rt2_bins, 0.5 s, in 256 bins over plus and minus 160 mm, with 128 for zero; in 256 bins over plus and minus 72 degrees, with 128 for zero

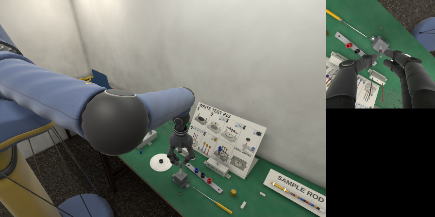R 603 -564 953, 0 0 -100, -68 74 0, 16, tips 0 -20 176, 15 19 178, -15 18 178. Base. Camera 183 -1046 1653, 48 70 -52, 80 -59 -5

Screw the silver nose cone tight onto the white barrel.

0 122 130 127 129 128 218 229 128 128 128 128 128 128 128 128 128 128 128 128
